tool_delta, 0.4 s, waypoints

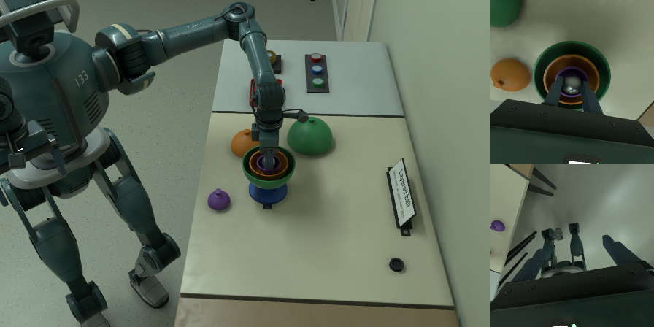R -429 701 658, 0 100 0, -75 0 -66, 110. L 48 917 938, 1 100 0, -5 0 -100, 35. Base. Camera 1039, -1 70 71, 100 2 0

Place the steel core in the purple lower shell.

R500500500 L500500500500500500515 B500500500
